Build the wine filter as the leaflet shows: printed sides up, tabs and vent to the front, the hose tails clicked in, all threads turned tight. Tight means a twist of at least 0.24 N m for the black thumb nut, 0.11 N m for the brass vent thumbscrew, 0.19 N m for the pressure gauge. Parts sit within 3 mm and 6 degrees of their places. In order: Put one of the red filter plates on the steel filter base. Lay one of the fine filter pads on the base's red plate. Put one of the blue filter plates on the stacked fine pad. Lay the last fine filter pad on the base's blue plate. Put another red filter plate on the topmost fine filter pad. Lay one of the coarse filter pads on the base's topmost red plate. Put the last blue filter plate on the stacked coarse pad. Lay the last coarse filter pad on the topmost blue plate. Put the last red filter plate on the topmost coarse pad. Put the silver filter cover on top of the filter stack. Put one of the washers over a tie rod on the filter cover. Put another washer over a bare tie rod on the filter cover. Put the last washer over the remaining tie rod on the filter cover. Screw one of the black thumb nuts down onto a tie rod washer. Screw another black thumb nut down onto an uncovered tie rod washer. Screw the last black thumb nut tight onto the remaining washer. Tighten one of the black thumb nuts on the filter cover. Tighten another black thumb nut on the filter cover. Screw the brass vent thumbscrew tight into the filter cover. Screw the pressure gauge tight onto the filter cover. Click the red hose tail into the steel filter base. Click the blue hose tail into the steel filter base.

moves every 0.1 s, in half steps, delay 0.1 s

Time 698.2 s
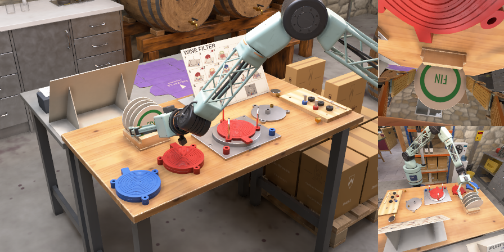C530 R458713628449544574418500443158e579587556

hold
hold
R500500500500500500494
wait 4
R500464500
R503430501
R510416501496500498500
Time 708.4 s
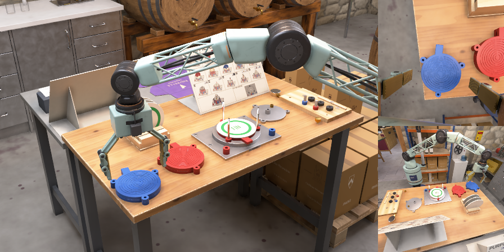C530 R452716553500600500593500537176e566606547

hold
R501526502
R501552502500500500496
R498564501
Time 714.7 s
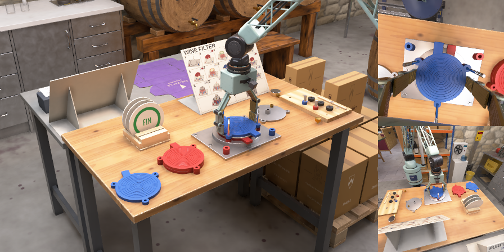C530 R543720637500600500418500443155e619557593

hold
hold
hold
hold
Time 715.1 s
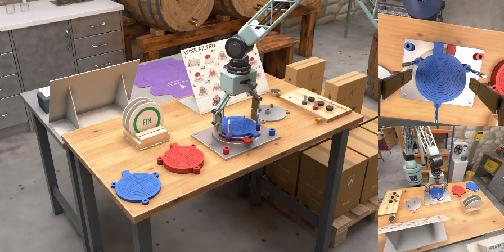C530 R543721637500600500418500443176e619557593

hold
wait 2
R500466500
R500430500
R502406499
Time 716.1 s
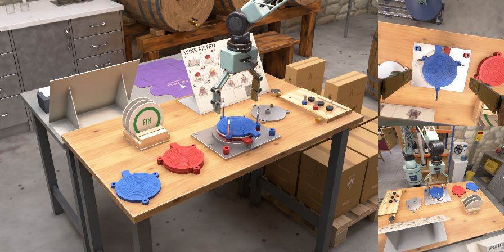C530 R541697637498600502418499443176e628548587

R416490486529500518500
R403498484533500522500
R399500484534500524500
R409498483532498523500
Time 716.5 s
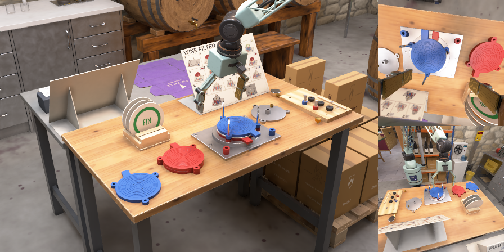C530 R522695634486596522417501444176e625547578

R423500486529498523500
R429498488526498522500
R425498485525498520500
R422502485525500520500
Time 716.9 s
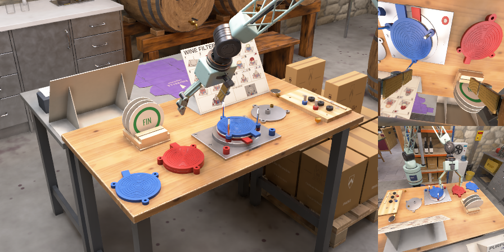C530 R505694632473587540418501443176e619549569

R425512485524500518500
R430518487524498518500
R431522489524498518500
R431520489524498518500
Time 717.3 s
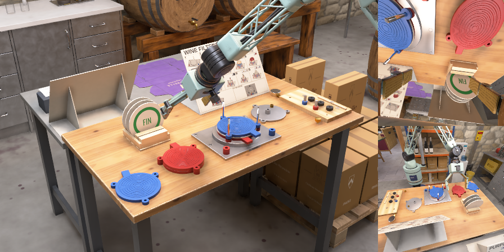C530 R489697629464576554417501444176e609556563

R429522488527498519500
R420526486531500522500
R407530482533498525500
R414530482531498522500
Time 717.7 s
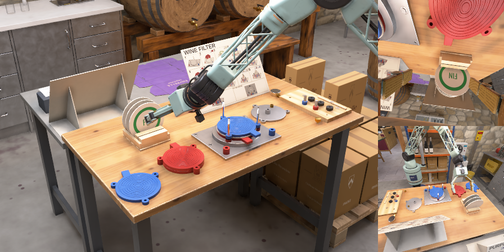C530 R473702626455560567417501444176e596567558

R432522486525498520500
R462512490517498513500
hold
hold
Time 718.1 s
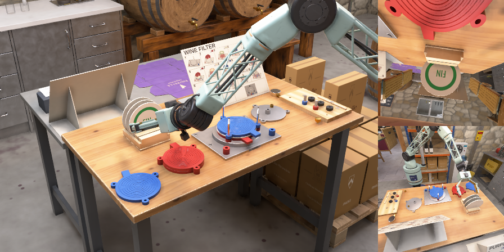C530 R460706624450545574417500444176e583581553

hold
hold
hold
hold
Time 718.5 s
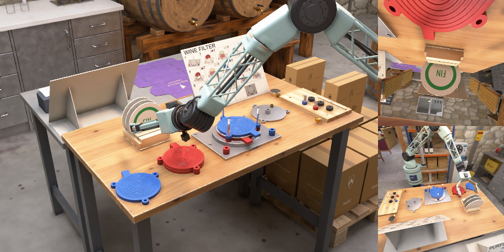C530 R461706624449544574417500443176e582581553

R485514522
R469528543
R465536552
R472522544
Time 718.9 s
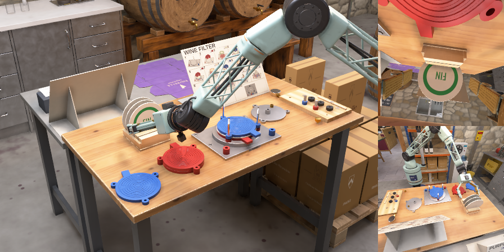C530 R456711631450544575417501444176e578588557

R484514525
hold
hold
R500500500500498500477
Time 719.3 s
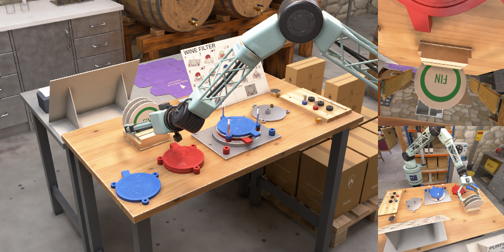C530 R454713634449544574417500444176e577590559

hold
hold
hold
hold
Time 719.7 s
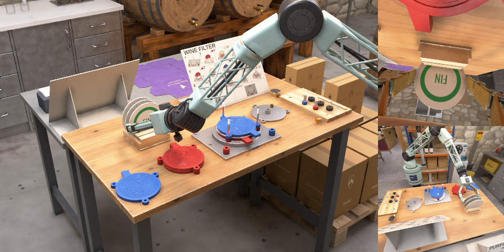C530 R454713635449544574418500443158e577590559

hold
R498500501500500500494
hold
R500500500
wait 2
R500464500
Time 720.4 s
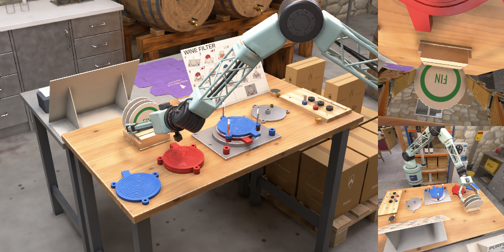C530 R453713635449544574418500443157e577590559

R503430501
R512416500496502498500
R520430502493502495500
R540450502484500488500
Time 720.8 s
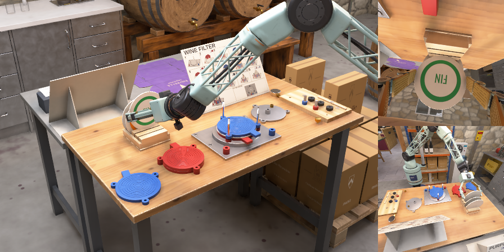C530 R455699635450545574418500443157e582583559

R555472503474500483500
R559484503470500480500
R558488501473500481500
R554490501473502481500
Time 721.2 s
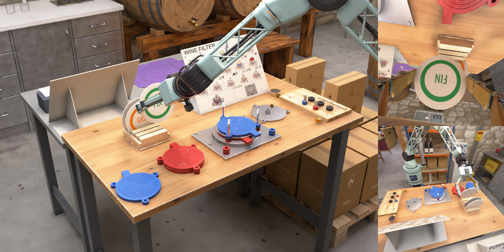C530 R467693635455562565418500443157e594569561

R552492502473502481500
R552490502476500482500
R554492501476500482500
R554492501476502482500
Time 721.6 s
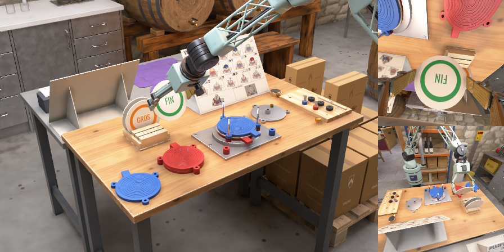C530 R478690636463576553418500443157e603561566

R554492501474500483500
R554492501473500481500
R562490504469500478500
R568492502465500474500
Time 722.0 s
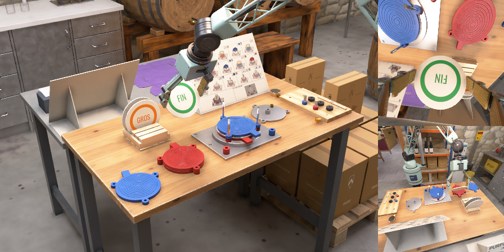C530 R490688636474589538418500443157e610556571

R573490502465500474500
R576494500466500476500
R583500501466502476500
R589510502464502472500
